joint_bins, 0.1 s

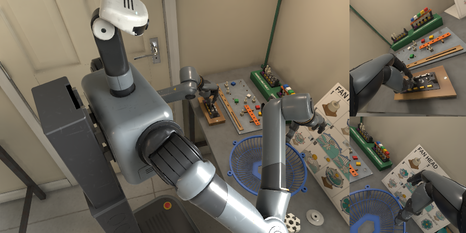R joints 22 49 -19 125 34 -89 43, 559 -233 193, 0 0 -100, 100 0 0, 96, tips 17 -13 122, 29 106 123, 6 107 125, -18 107 121. L joints -3 26 -25 127 0 -78 38, 491 189 59, 5 -2 -100, -100 -6 -5, 0, tips 16 -34 124, 24 -56 125, 6 -44 67, -13 -42 60. Torso joints 664. Base. Camera -68 -530 897, 31 62 -72, 86 -51 -7

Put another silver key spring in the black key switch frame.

128 128 128 128 128 128 128 255 128 128 128 128 128 128 128 128 128 128 128 128 128 128 128 128 128 129 128 0 128 128 128 128 128 128 128 128 128 128 128 128 128 128 128 128
